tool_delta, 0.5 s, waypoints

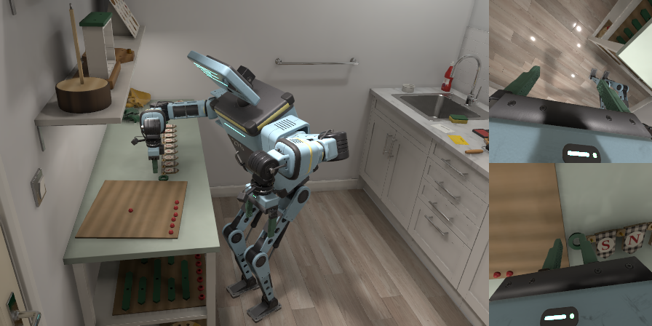R -378 913 1649, 0 100 1, -17 -1 99, 32. L 75 764 1046, 0 100 0, -54 0 84, 110. Base. Camera 977, 2 47 88, 100 -4 0

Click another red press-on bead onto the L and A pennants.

R425317499501501500500 L500500500500500500500 B500500500
